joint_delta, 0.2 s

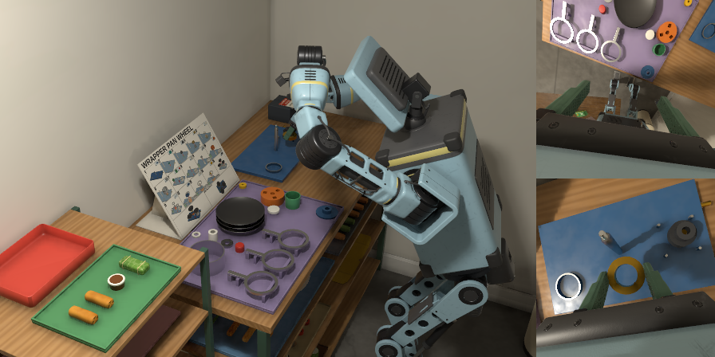R joints 118 64 -101 91 73 -59 43, 612 -445 923, 46 -7 -88, -16 -99 -1, 56. L joints 147 19 -76 84 -60 115 -105, 425 76 1267, 1 0 -100, 0 -100 0, 110. Torso joints 419. Base. Camera 25 1818 2193, 24 -81 -54, -96 -29 0

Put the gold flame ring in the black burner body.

R490502508406550526394490
